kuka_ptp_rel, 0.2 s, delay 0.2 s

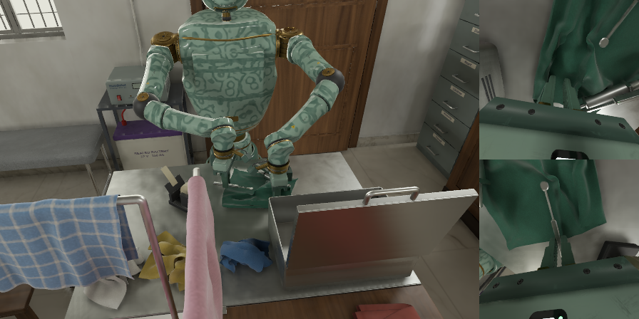R joints 80 12 -87 80 104 -103 26, 507 -22 30, 1 0 -100, 96 -27 1, 9. L joints 93 22 -109 71 114 -80 -16, 570 145 13, 1 0 -100, -100 -3 -1, 16. Torso joints 291. Base. Camera 1381 25 769, -81 0 -59, 3 100 -3

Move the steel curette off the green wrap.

R: PTP_REL {A1 -0.01, A2 0.76, A3 -0.10, A4 0.85, A5 0.21, A6 -0.02, A7 0.75}
R: GRIP(0.0)
